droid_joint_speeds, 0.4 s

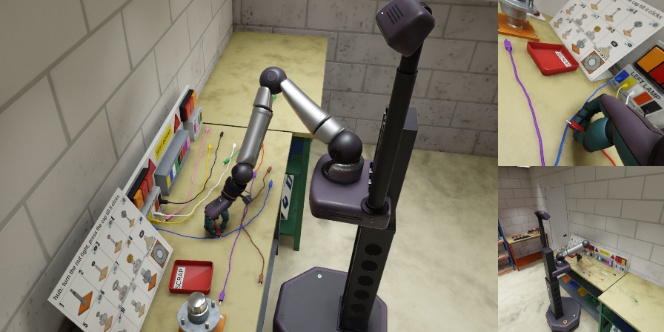R joints 28 67 52 118 41 -23 -91, 462 197 875, -6 8 -99, 78 63 0, 7, tips 15 37 124, 23 59 125, 7 58 124, -10 42 56, -22 41 51. Torso joints 766. Base. Camera 84 1267 2070, 19 -76 -62, -97 -24 0

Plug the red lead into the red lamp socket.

[0.06, -0.20, 0.24, 0.12, 0.31, -0.36, 0.41, 1.00, 0.000, 0.005, -0.002, 0.000, 0.000, 0.000, 0.000, -0.002, 0.000, 0.000, 0.000, 0.000, 0.000, 0.000, 0.000, 0.003, 0.000, 0.000, 0.000]
